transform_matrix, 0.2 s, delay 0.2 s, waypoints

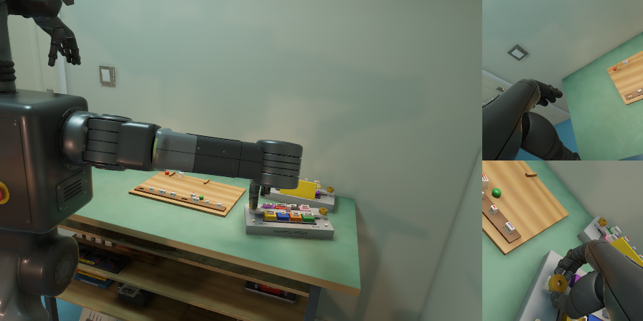R 445 -494 80, 0 0 -100, 99 13 0, 21, tips 14 29 124, 24 66 125, 6 66 125, -10 41 57, -21 40 52. L 385 124 500, 0 0 -100, -100 0 0, 96, tips 15 12 123, 21 -106 124, 4 -106 125, -13 -107 122, -28 -104 102. Base. Camera -558 -544 598, 93 10 -34, 14 -99 9
right matrix: -0.126 0.992 0.001 0.445 0.992 0.126 0.000 -0.494 -0.001 0.001 -1.000 0.080; gripper: 0.021; thumb: 0.014 0.029 0.124; index: 0.024 0.066 0.125; middle: 0.006 0.066 0.125; ring: -0.010 0.041 0.057; little: -0.021 0.040 0.052
left matrix: -0.001 -1.000 -0.004 0.385 -1.000 0.001 0.001 0.124 -0.001 0.004 -1.000 0.500; gripper: 0.096; thumb: 0.015 0.012 0.123; index: 0.021 -0.106 0.124; middle: 0.004 -0.106 0.125; ring: -0.013 -0.107 0.122; little: -0.028 -0.104 0.102
base: 0.000 0.000 0.000

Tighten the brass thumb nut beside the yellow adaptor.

right matrix: 0.417 0.909 0.003 0.446 0.909 -0.417 -0.002 -0.493 -0.001 0.003 -1.000 0.080; gripper: 0.007; thumb: 0.018 0.038 0.122; index: 0.023 0.061 0.124; middle: 0.006 0.062 0.124; ring: -0.011 0.042 0.057; little: -0.021 0.041 0.051
left matrix: 0.001 -1.000 -0.002 0.386 -1.000 -0.001 0.000 0.124 0.000 0.002 -1.000 0.500
